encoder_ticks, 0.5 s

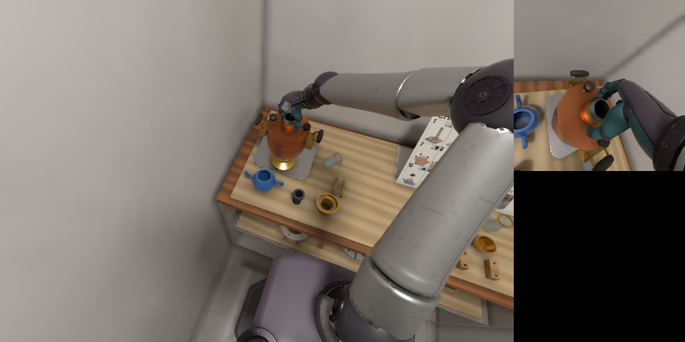R joints 4 41 37 93 -20 20 -12, 567 268 259, 0 -2 -100, 67 74 -2, 66, tips 15 6 124, 24 87 125, 6 87 126, -9 40 66, -21 39 60. Torso joints 748. Base. Camera 6 178 858, 48 18 -86, 35 -94 0
2094,2510,2464,3112,1815,2271,1911,66,15,6,124,24,87,125,6,87,126,-9,40,66,-21,39,60,748,0,0,2048

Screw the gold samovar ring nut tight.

2189,2572,2586,3081,1818,2331,1754,66,15,6,124,24,87,125,6,88,126,-9,40,66,-21,39,60,748,0,0,2048
